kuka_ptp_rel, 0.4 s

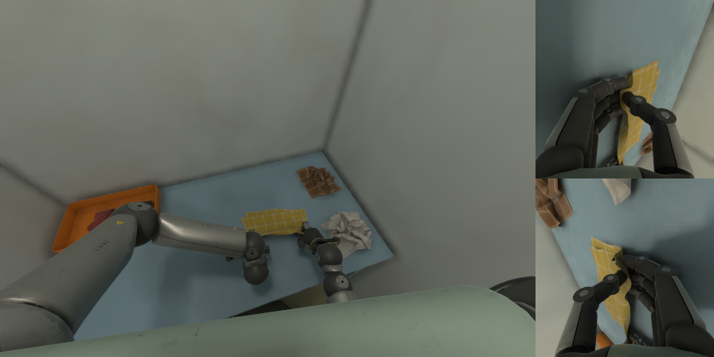R joints -30 -8 1 114 -2 -42 172, 433 -195 825, 66 5 -75, -75 -2 -67, 0, tips 0 -5 142, 23 5 144, 0 11 147, -23 4 144. L joints 56 10 -115 98 -62 -79 -2, 424 15 826, 67 3 -74, 74 4 67, 0, tips 0 5 142, 23 -5 144, 0 -12 147, -23 -4 144. Torso joints 870. Base. Head -7 52. Camera 128 -9 1590, 61 -7 -79, -12 -99 0

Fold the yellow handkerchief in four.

R: PTP_REL {A1 1.03, A2 -0.17, A3 -0.23, A4 0.14, A5 0.88, A6 -2.99, A7 -0.54}
R: SET_thumb({thumb_x 0.0, thumb_y -2.5, thumb_z 1.4})
R: SET_index({index_x 0.0, index_y 1.6, index_z 1.2})
R: SET_middle({middle_x 0.0, middle_y 1.6, middle_z 1.0})
R: SET_ring({ring_x 0.0, ring_y 1.7, ring_z 1.1})
L: PTP_REL {A1 0.33, A2 0.16, A3 0.68, A4 -0.28, A5 -0.34, A6 2.09, A7 -0.60}
L: SET_thumb({thumb_x 0.0, thumb_y 1.6, thumb_z 1.0})
L: SET_middle({middle_x 0.0, middle_y -1.2, middle_z 0.2})
